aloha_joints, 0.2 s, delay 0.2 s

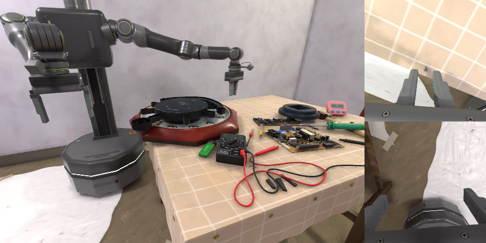R joints 55 -18 62 -6 -115 24, 598 26 642, 0 0 -100, 0 -100 0, 110. L joints 13 71 42 68 -85 158, 355 771 593, 0 0 -100, 34 -94 0, 21. Torso joints 437. Camera 1150 207 795, -89 28 -36, 32 95 -3
[0.235, 1.243, 0.736, 1.189, -1.489, 2.760, 0.19, 0.961, -0.317, 1.080, -0.098, -1.999, 0.418, 1.00, 0.437]

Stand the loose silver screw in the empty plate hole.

[0.240, 1.227, 0.722, 1.176, -1.475, 2.753, 0.19, 0.961, -0.317, 1.079, -0.098, -1.999, 0.418, 1.00, 0.437]
